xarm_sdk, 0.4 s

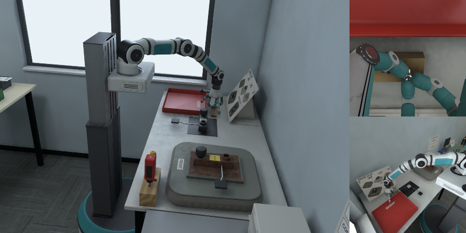R 572 467 23, 0 0 -100, 82 57 0, 8, tips 0 -13 132, 106 -34 135, 7 10 132, -6 9 132, -108 -36 133. Base. Camera 393 -1548 948, -4 89 -45, 100 8 5
arm.set_servo_cartesian([571.6, 467.2, 22.6, 179.9, -0.1, 124.8])
arm.set_gripper_position(45)
arm.move_thumb(0.0, -12.6, 132.0)
arm.move_index(105.6, -34.0, 135.0)
arm.move_middle(7.3, 10.2, 132.1)
arm.move_ring(-6.4, 9.4, 132.1)
arm.move_little(-108.3, -35.6, 133.3)
base.move(0.0, 0.0, 0.0)

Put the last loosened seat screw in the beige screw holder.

arm.set_servo_cartesian([573.4, 466.2, 22.9, 180.0, -0.1, 124.8])
arm.set_gripper_position(35)
arm.move_thumb(0.0, -11.9, 131.6)
arm.move_index(105.6, -33.9, 135.0)
arm.move_middle(7.1, 9.4, 131.6)
arm.move_ring(-5.0, 9.3, 132.0)
arm.move_little(-108.5, -35.8, 133.4)
base.move(-0.1, -0.2, 0.0)
